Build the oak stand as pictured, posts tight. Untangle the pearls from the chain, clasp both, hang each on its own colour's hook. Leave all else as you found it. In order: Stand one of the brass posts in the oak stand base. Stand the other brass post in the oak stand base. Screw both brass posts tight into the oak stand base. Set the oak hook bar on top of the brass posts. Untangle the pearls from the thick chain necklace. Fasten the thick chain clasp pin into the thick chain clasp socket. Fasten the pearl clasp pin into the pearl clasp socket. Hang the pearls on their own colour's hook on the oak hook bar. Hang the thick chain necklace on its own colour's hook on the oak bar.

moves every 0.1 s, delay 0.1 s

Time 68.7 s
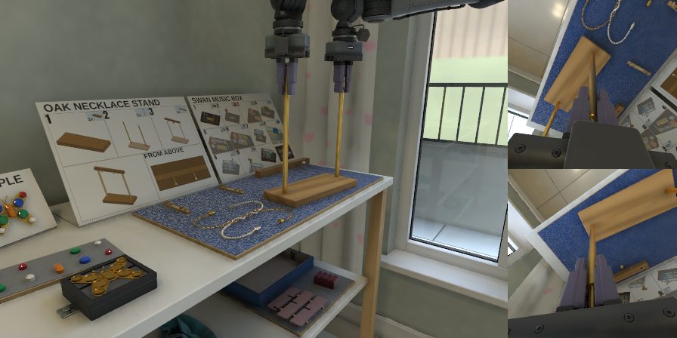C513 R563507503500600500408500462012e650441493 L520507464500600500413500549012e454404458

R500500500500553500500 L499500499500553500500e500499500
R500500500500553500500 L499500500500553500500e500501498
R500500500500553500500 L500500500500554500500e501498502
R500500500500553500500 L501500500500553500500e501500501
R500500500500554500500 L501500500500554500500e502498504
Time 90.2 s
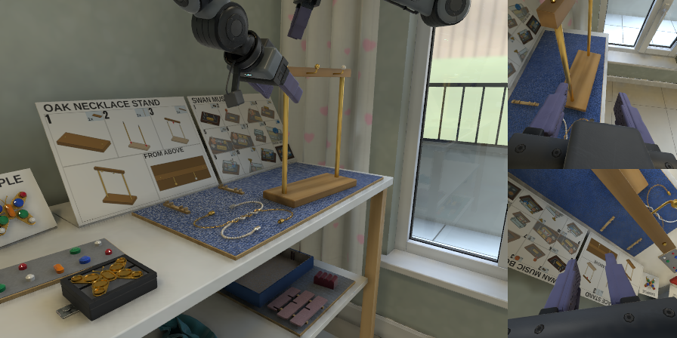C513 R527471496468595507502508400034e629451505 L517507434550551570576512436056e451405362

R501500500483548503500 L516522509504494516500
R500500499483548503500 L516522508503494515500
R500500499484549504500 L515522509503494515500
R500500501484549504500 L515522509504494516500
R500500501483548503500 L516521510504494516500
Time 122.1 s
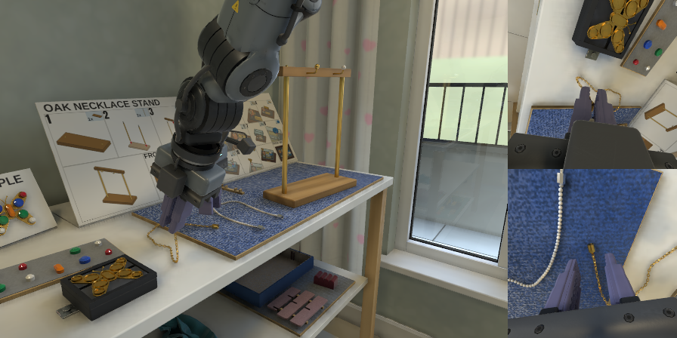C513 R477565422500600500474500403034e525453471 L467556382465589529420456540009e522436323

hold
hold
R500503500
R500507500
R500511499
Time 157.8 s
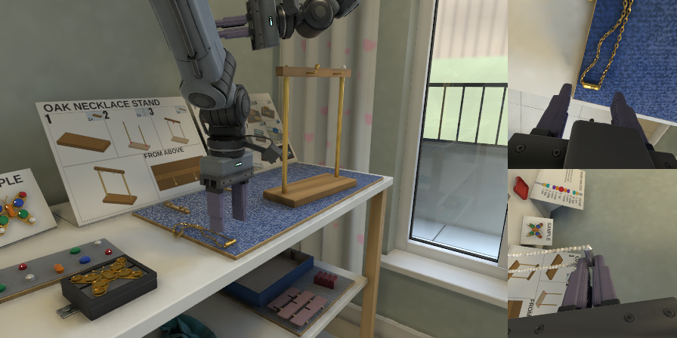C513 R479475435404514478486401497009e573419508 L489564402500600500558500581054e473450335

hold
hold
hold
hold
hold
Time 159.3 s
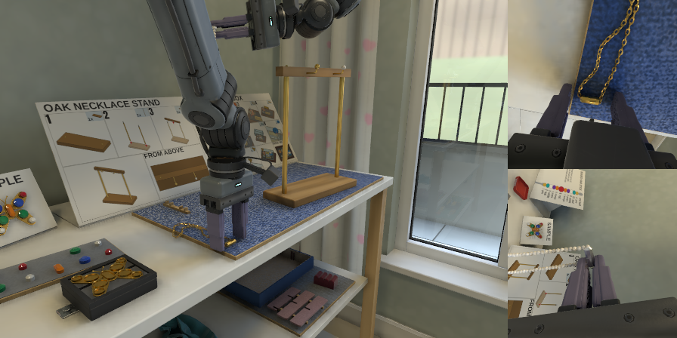C513 R479475435404514478486401497009e573419508 L488574402500600500560500580054e473453342

hold
hold
L500500500500500500492
hold
hold
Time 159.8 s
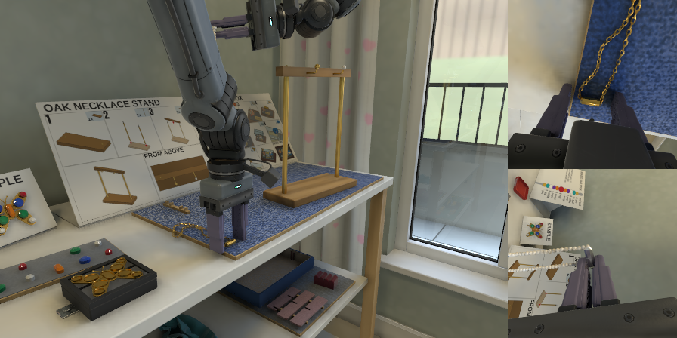C513 R479475435404514478486401497009e573419508 L488574402500600501560499580054e474453343

hold
L501500500500500500492
hold
L500500500500500500492
hold
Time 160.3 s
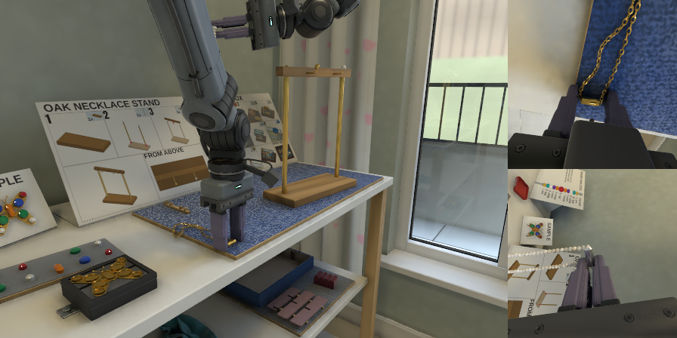C513 R479475435404514478486401497009e573419508 L489574402500600501560500580031e474453343

L500500500500500500492
hold
L500500500500500500492
hold
L500497500
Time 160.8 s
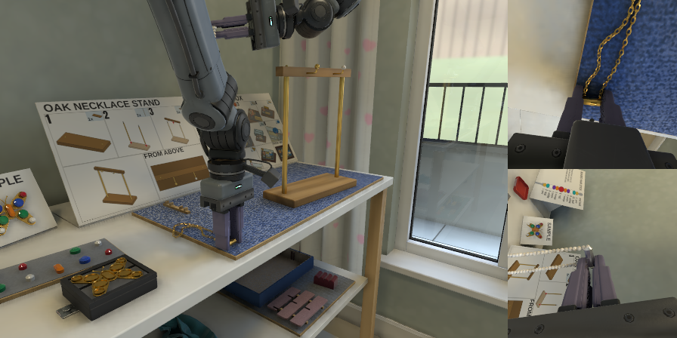C513 R479475435404514478486401497009e573419508 L488574402500600501560500580025e474453343

L500492500
L498485500
L496476501500499501500
L490470504500497501500
L483466507500495501500
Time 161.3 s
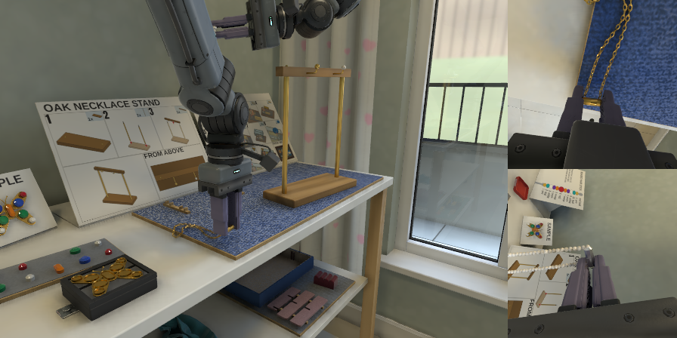C513 R479475435404514477486401497009e573419508 L487566403499600501559500581025e472451338

L475464510501494502500e492493485
L470464512501492502500e493494488
L467464514501491502500
L467463515501491502500
L468463514501491503500
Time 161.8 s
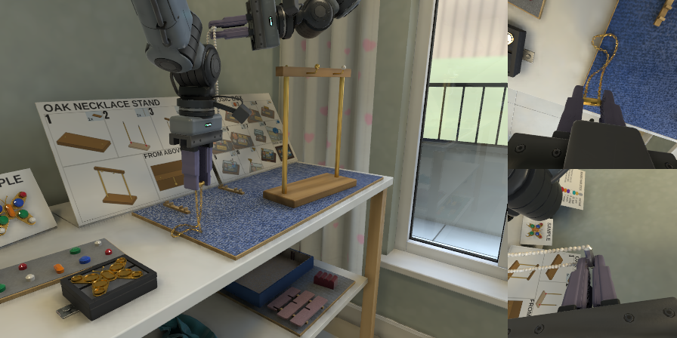C513 R479475435404514478486401497009e573419508 L472545410496600502547500588025e470448330

L468464513501491503500
L468464514501492502500
L468463515501492502500
L469464514500491503500
L469466513500491503500
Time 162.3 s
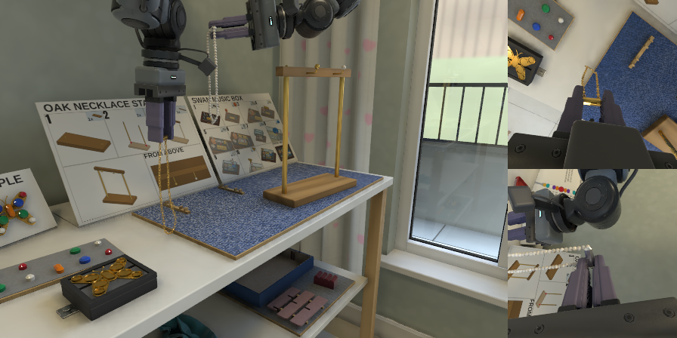C513 R479475435404514478486401497009e573419508 L454525417491600503532500595025e479449331

L474472510501493502500
L483480507500496501500
L490488504500497501500
hold
hold
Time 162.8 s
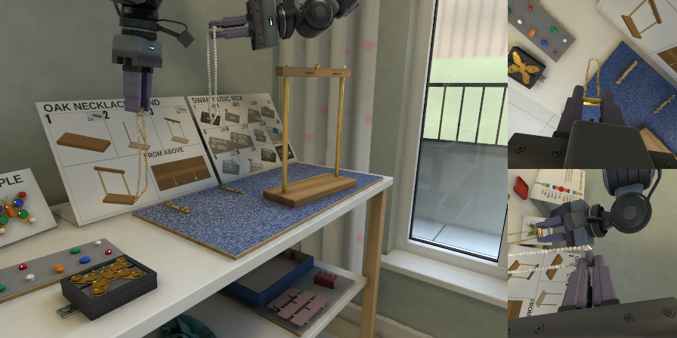C513 R479475435404514478486401497009e573419508 L444513422488599503522500598025e487453340

hold
hold
hold
hold
hold
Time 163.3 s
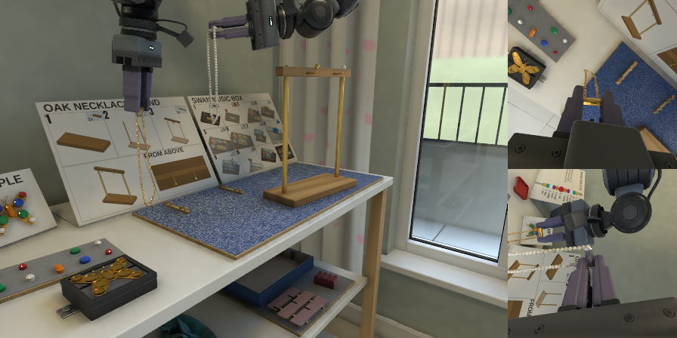C513 R479475435404514478486401497009e573419508 L444513421488599503522500598025e487453340

hold
hold
hold
hold
hold
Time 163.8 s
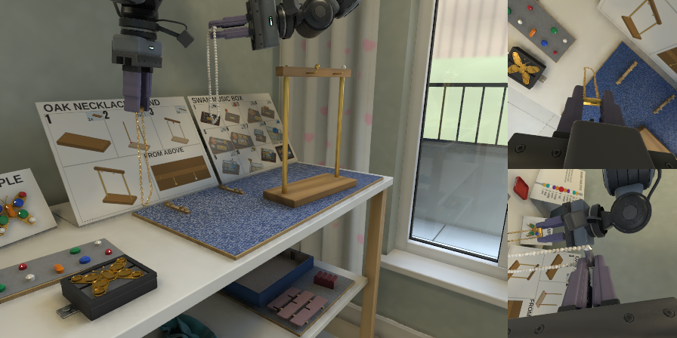C513 R479475435404514478486401497009e573419508 L444513421488599503522500598025e487453340

hold
hold
hold
hold
hold
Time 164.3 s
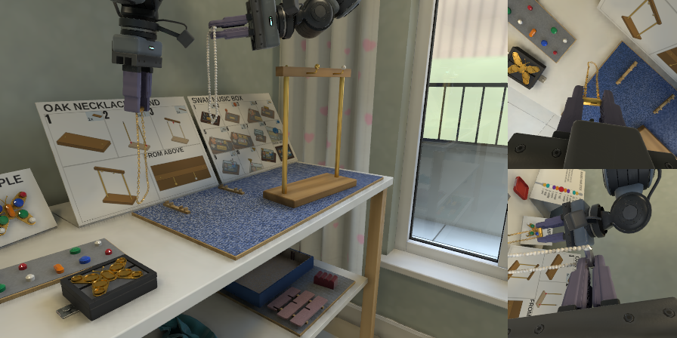C513 R479475435404514478486401497009e573419508 L444513421488599503522500598025e487453340

hold
hold
hold
hold
hold
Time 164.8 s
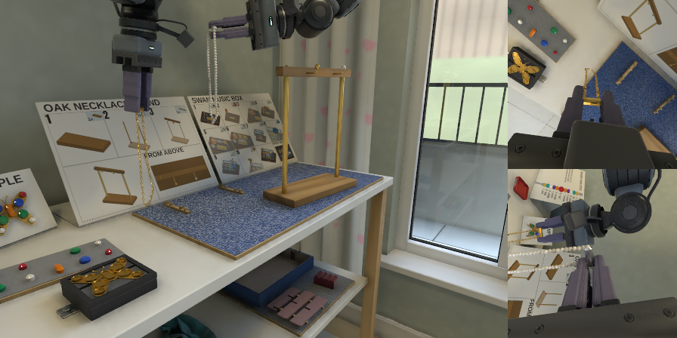C513 R479475435404514478486401497009e573419508 L444513421488599503522500598025e487453340

hold
hold
hold
hold
hold
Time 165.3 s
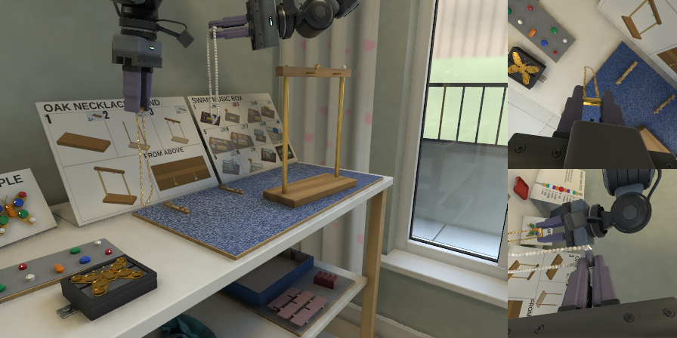C513 R479475435404514478486401497009e573419508 L444513421488599503522500598025e487453340

hold
hold
hold
hold
hold
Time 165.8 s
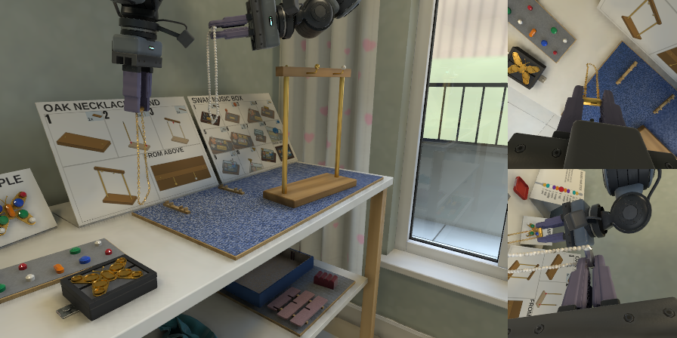C513 R479475435404514478486401497009e573419508 L444513421488599503522500598025e487453340

hold
hold
hold
hold
hold
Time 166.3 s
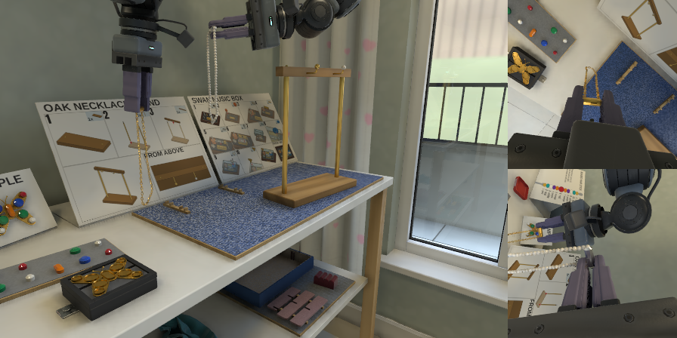C513 R479475435404514478486401497009e573419508 L444513421488599503522500598025e487453340

hold
hold
hold
hold
hold
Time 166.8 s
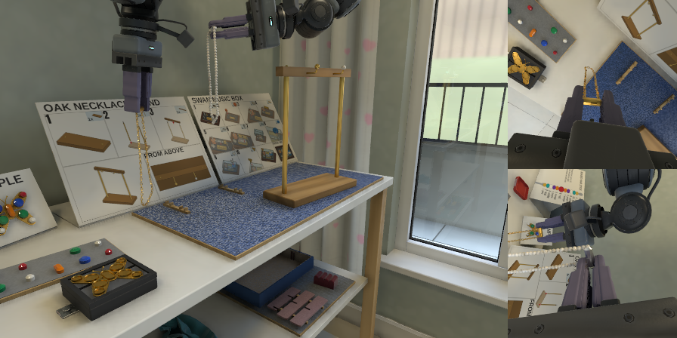C513 R479475435404514478486401497009e573419508 L444513421488599503522500598025e487453340

hold
hold
hold
hold
hold
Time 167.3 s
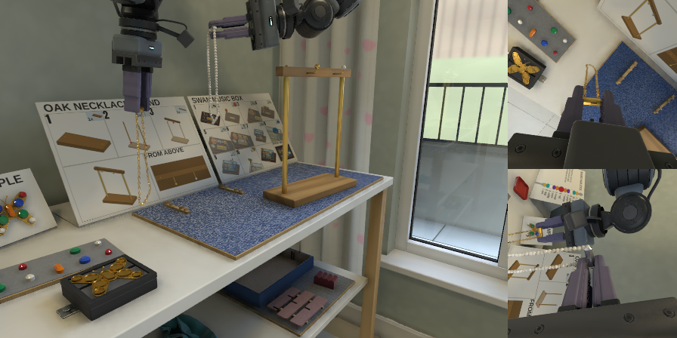C513 R479475435404514478486401497009e573419508 L444513421488599503522500598025e487453340

hold
hold
hold
hold
hold
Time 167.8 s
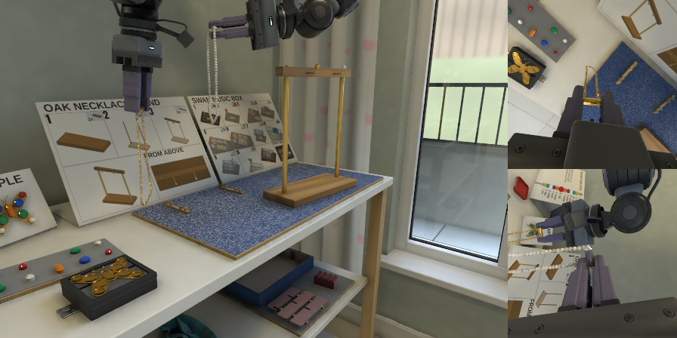C513 R479475435404514478486401497009e573419508 L444513421488599503522500598025e487453340

hold
hold
hold
hold
hold
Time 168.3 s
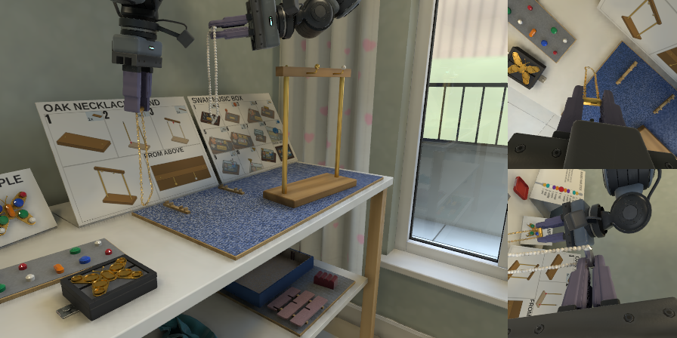C513 R479475435404514478486401497009e573419508 L444513421488599503522500598025e487453340

hold
hold
hold
hold
hold
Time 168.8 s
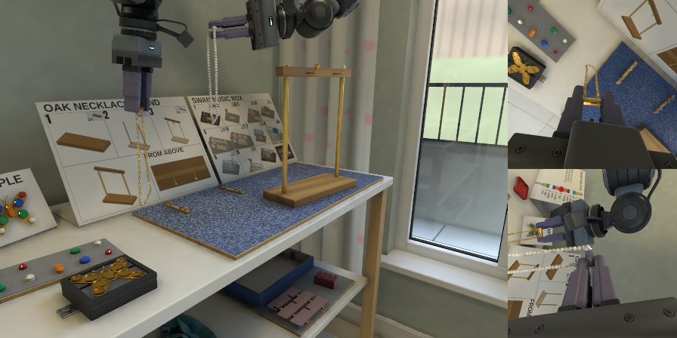C513 R479475435404514478486401497009e573419508 L444513421488599503522500598025e487453340

B498500498
B497500495
B496501492
B494501490
B493501489
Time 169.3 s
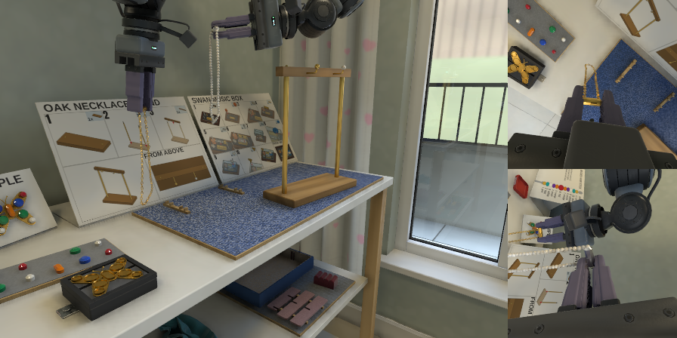C513 R481475435403514480486401497009e577419506 L445513422488599503524500597025e487453340

B492501487
B492502485
B491502484
B491502484
B490501484
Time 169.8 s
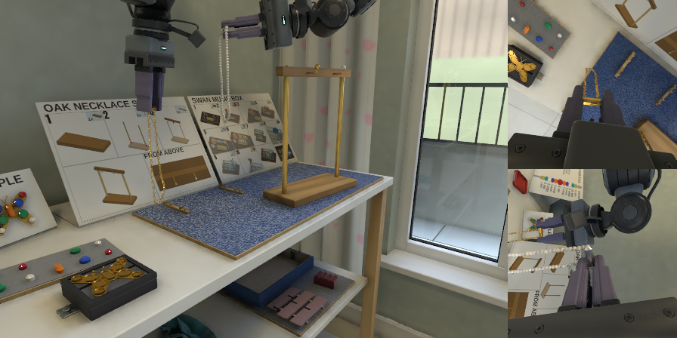C513 R486475435402514485486401498009e584419501 L450513424488599504529500596025e487453339

B490501484
B491502485
B492502486
B493501487
B494501489
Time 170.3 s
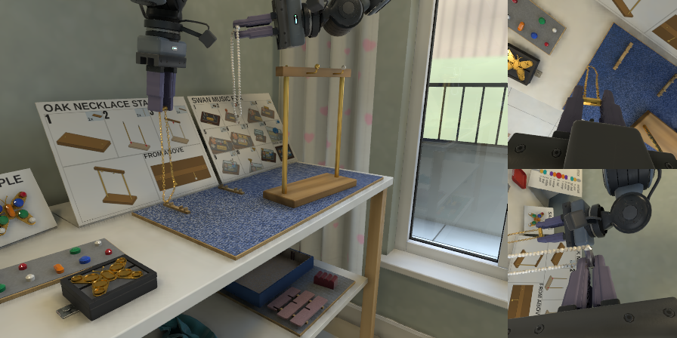C513 R491475434401514490486401499009e593419494 L455513425488599505534500594025e487453338

B495501491
B496501493
hold
B499500499
B499500498
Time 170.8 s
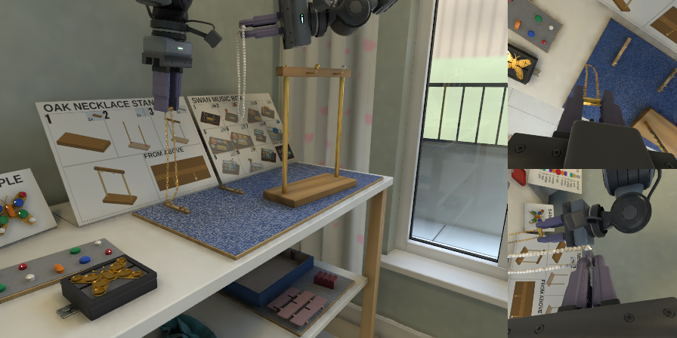C513 R494475434401514493486401499009e598419491 L457513426489599505537500593025e487453338

B498500496
B496501494
B495501492
B494501490
B493501487
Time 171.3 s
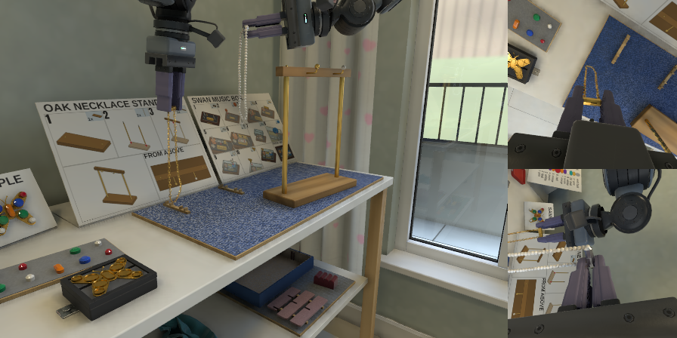C513 R496475433401514495486401500009e601419489 L459513426489599505539500592025e487453338

B492502486
B491502485
B490501484
B490501484
B491502484
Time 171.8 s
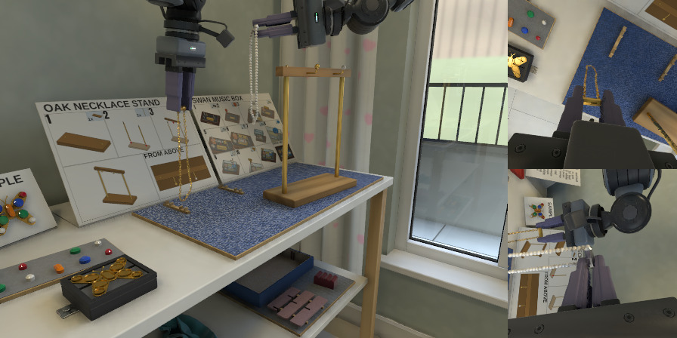C513 R501475432401514501486401500009e609419482 L464513427489599506544500590025e487453338

B491502484
B491502485
B492501486
B493501487
B494501489
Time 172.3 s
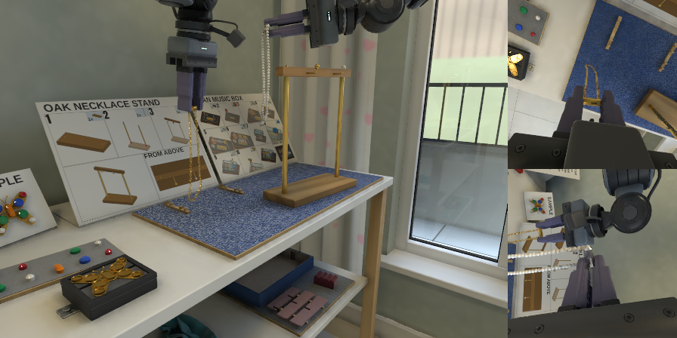C513 R506475431401514507486401501009e617419473 L469513428489599506549500587025e486453337

B495501492
B496501494
B498501496
B498500497
B494501490
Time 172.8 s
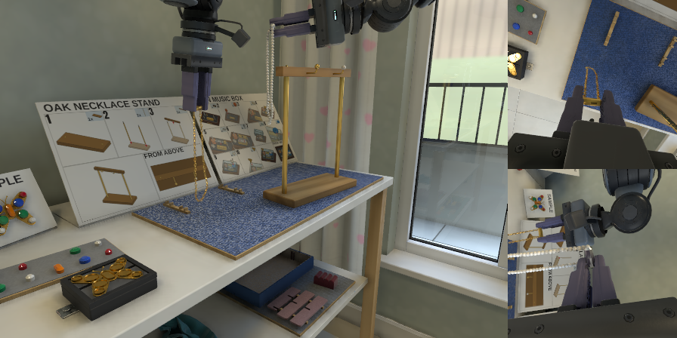C513 R509475430401514509486401502009e621419469 L471513428490599507552500586025e486453337

B486503476
B477505460
B469506447
B464508439
B461509434
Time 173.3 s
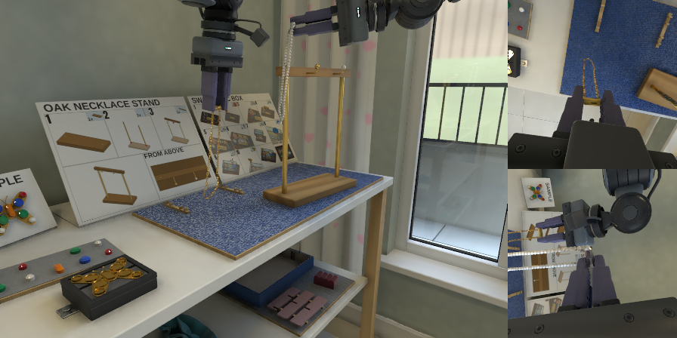C513 R520475425404514523486401503009e634419452 L483513428491599508563500578025e486453336

B461509433
B463508436
B468507444
B474506455
B482504469
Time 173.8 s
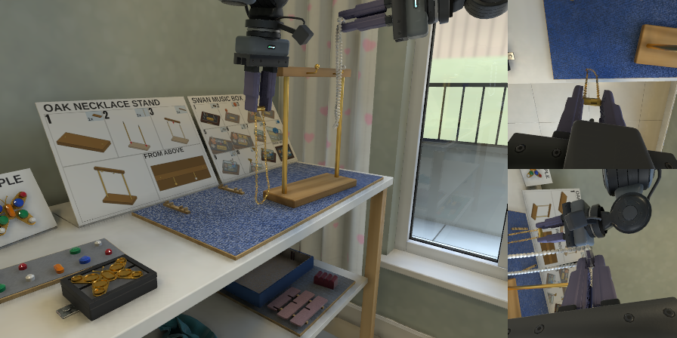C513 R539475412412514545487401507009e657419410 L504513424493599510580500561025e484453334

B492501485
hold
hold
hold
hold
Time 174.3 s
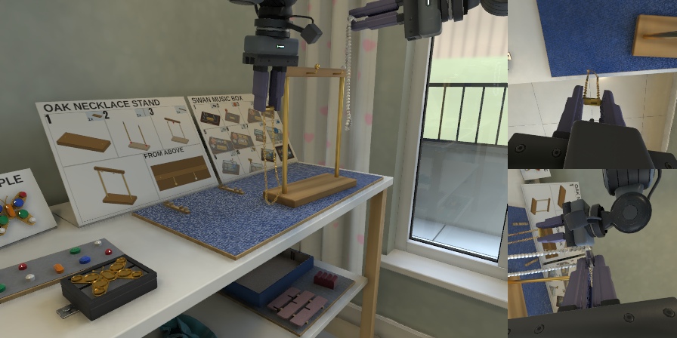C513 R542475409414514549488401507009e660419399 L507513423493599510582500557025e484453334

hold
hold
hold
hold
hold
